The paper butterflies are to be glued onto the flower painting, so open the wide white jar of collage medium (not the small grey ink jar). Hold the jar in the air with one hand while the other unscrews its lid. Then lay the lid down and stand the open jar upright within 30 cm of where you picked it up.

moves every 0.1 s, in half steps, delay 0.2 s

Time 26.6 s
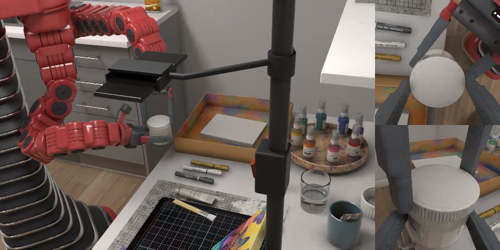C531 R469683556575538555559500419070e374675533 L465671553500600500400500510073e435598592

hold
hold
L496498502500500500500
hold
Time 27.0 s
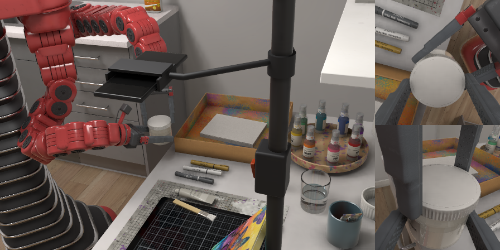C531 R469683556575537555559500419070e374675533 L466671553500600500400500498073e435598592

L496496502
L497492501
L497486501
L497478501
R500496496500502500500 L497474501
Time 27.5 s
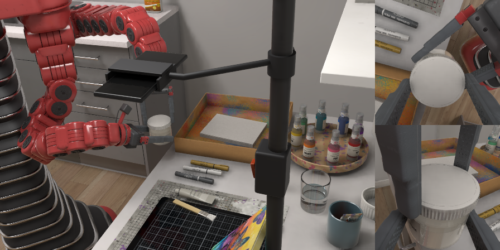C531 R469683556575537555559500419070e374675533 L466670553500600500400500498073e435598592

R506496487498504499500 L497470501
R514498473498508499500 L497474501
R525498459498510499500 L496480502
R536498440500514500500 L496486502
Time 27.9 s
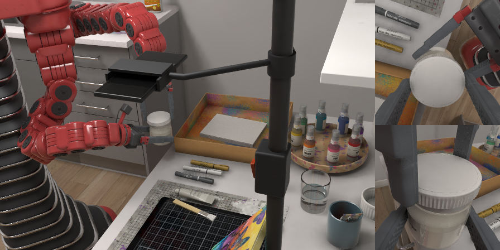C531 R470683554576537553558500418070e374675532 L466666553500600500400500498073e435595592

R547498423500518500500
R556498408500522500500 L498498496
R563500396498526499500 L497506486496498500500
R569498390498528499500 L497514470489494498500e501528498
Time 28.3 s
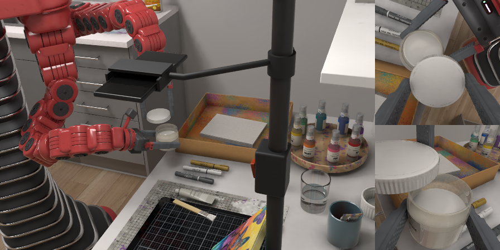C531 R478683542580537547551500414070e379674526 L466665553500600500400500498073e435595592

R570500386498530499500 L496524453482490496500e499542502
R570502386500530500500 L497536432474488496500
R568502385498530499500 L495550412467484496500
R570504386498530499500 L495560394461482495500
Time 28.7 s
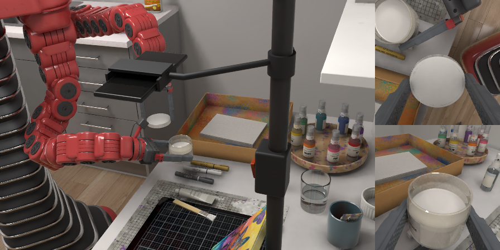C531 R489684524586537535537500407070e386673519 L466669546502600492400501494073e435600592

R568508385498530499500 L494568384456480495500
R569510387500528500500 L494582391458482496500
R568510385500528500500 L497592409465484495500
R567514386497528501500 L498598438474490496500
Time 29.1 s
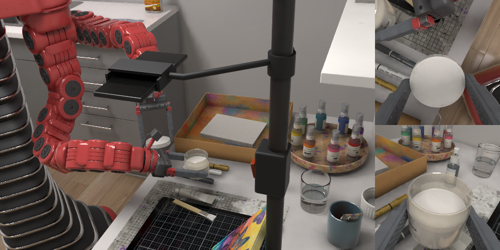C531 R501685505590537521523500403070e396672514 L465680529505596472401500483073e433612589

R564522387497530501500 L497592466
R561526392497528501500 L497578486492498498500
R558532402500526500500 L496562500
R545538418500522500500 L496546502
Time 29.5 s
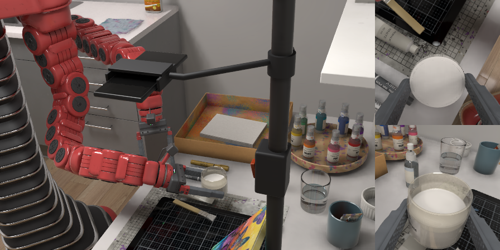C531 R512689487593537508509500400070e409672510 L465696521508592462402500479073e432624588

R535542435499518502500 L499532502
R521540461499512502500 L499526502
R511532478 L497522501
R503520490 L495520501
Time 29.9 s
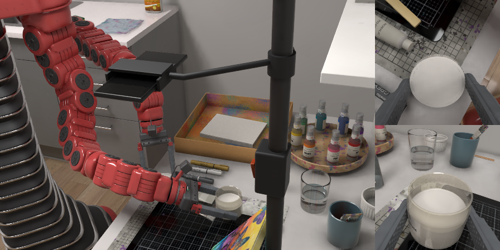C531 R519696475593537499499500400070e419673510 L465703521508592462402500479073e431628587

R499510497 L496522502
L495522504
R499498502
L495514509
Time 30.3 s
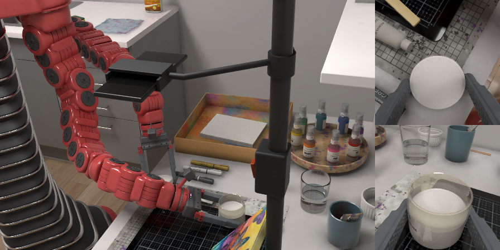C531 R520699474593537497497500400070e420674510 L465705520509592461402500479073e431629586

hold
hold
hold
L497498501500500500500
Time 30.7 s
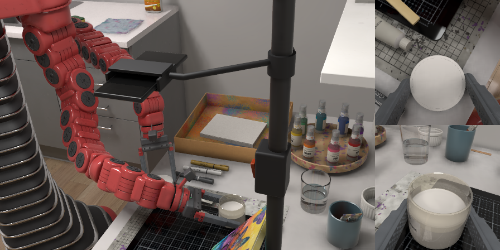C531 R520699474593537497497500400070e420674510 L465706520508592461402500479073e431630586

hold
hold
L496496502
R497496501 L496496502500500500510
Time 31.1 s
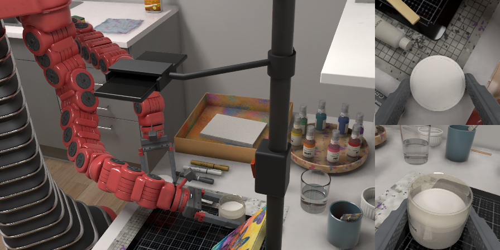C531 R520699474593537497497500400070e420674510 L465706520508592462402500479073e431630586

R497498501
R497502501
R499508502 L496500502
R499512502 L495502504
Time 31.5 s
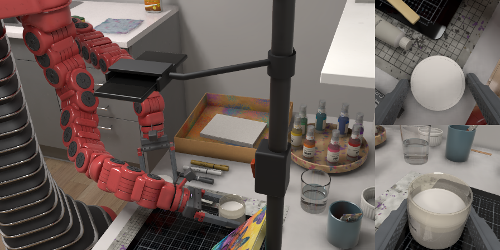C531 R520699474593537497497500400070e420674510 L465706520508592462402500479080e431630586

R499512502 L496502507
R499510502500500500510
hold
hold
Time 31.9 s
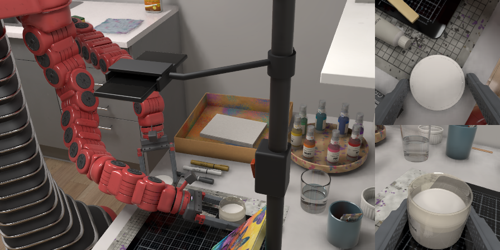C531 R520702474593537498497500400070e421675511 L465706521508592462402500479080e431630587

hold
R496498500
R493496500 L496492502
R486492501 L497488505
R474486501 L495476511
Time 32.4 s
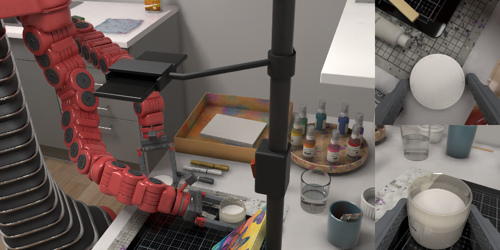C531 R520702474593537498497500400080e421676511 L465706521508592462402500479080e431630587

R460478501 L495466516
R445470502 L492452521
R432464503 L492442525
R423460503 L492434528
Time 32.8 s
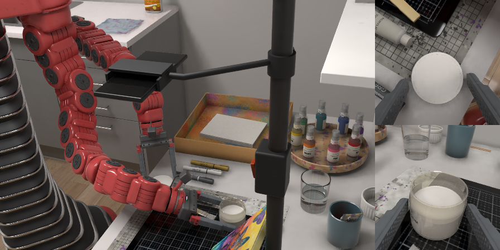C531 R515699474593538497497500400080e415675510 L465702523508592462402500479080e431627590

R422456504 L491432530
R431458505 L492438528502500501500
R443460505 L493448524e505472522
R457472505 L494462517e506476513
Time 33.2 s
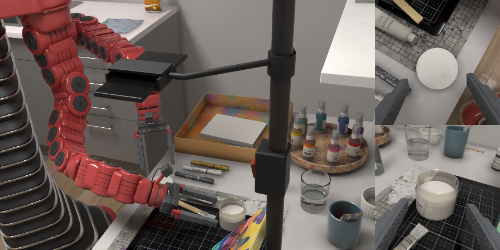C531 R503693474593538497496500400080e402673510 L464691527509592461402500479080e431622596

R470478503 L494474513e501482510
R483486501 L496484507
hold
hold
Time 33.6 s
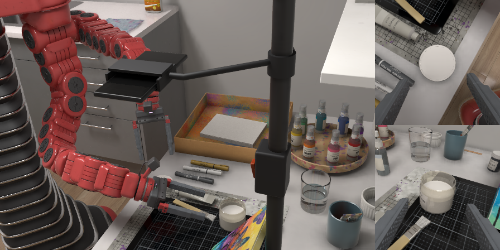C531 R497690475593538497497500400080e397672510 L463687529508592462402500478080e431618598

hold
R497496501
hold
hold
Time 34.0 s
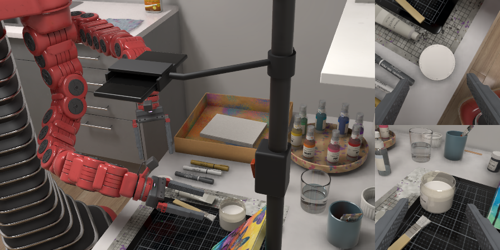C531 R497689475593537498497500400080e397672509 L463686529508592462402500479080e432618598

hold
hold
hold
hold
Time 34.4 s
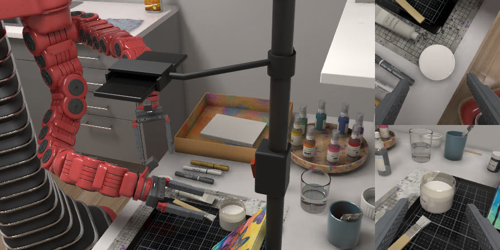C531 R497689475593537497497500400080e397672509 L463686529508592462402500479080e432618598

hold
hold
hold
hold
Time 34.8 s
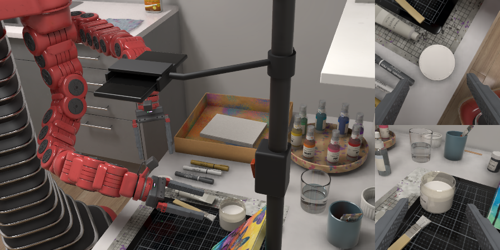C531 R497689475593537497497500400080e397672509 L463686529508592462402500479080e432618598

done
